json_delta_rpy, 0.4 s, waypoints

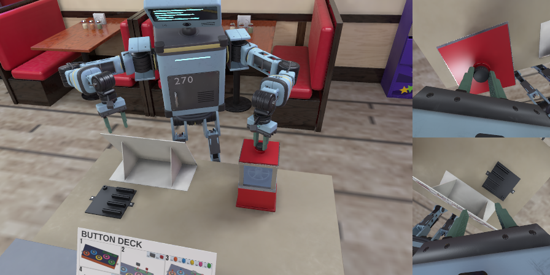R 375 -372 348, 15 8 -99, 41 -91 -1, 60. L 566 212 298, 0 0 -100, -79 -61 0, 33. Base. Camera 1537 -126 1074, -81 10 -58, 15 99 -5

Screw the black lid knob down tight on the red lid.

{"right": {"position": {"x": -0.6, "y": 0.2, "z": 0.4}}, "left": {"position": {"x": -0.8, "y": 1.6, "z": 0.9}, "rotation": {"roll": 0.4, "pitch": 0.3, "yaw": -49.5}, "grip": 0.00}}
